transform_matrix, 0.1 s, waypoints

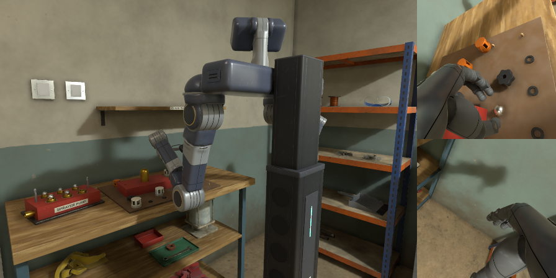R 231 -663 113, 0 0 -100, 100 0 0, 96, tips 15 -12 123, 21 106 124, 4 106 125, -13 107 122, -28 104 102. L 447 70 56, 0 1 -100, -45 89 1, 35, tips 15 -22 124, 24 -72 125, 7 -71 125, -10 -40 66, -21 -39 60. Base. Camera -487 698 398, 74 -66 -13, -67 -74 0
right matrix: 0.000 1.000 -0.003 0.231 1.000 0.000 0.002 -0.663 0.002 -0.003 -1.000 0.113; gripper: 0.096; thumb: 0.015 -0.012 0.123; index: 0.021 0.106 0.124; middle: 0.004 0.106 0.125; ring: -0.013 0.107 0.122; little: -0.028 0.104 0.102
left matrix: -0.892 -0.451 -0.002 0.447 -0.451 0.892 0.006 0.070 -0.001 0.006 -1.000 0.056; gripper: 0.035; thumb: 0.015 -0.022 0.124; index: 0.024 -0.072 0.125; middle: 0.007 -0.071 0.125; ring: -0.010 -0.040 0.066; little: -0.021 -0.039 0.060
base: 0.000 0.000 0.000

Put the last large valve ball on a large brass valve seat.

right matrix: 0.000 1.000 -0.002 0.232 1.000 0.000 0.000 -0.663 0.000 -0.002 -1.000 0.113
left matrix: -0.892 -0.452 0.002 0.447 -0.452 0.892 0.001 0.069 -0.002 0.000 -1.000 0.051
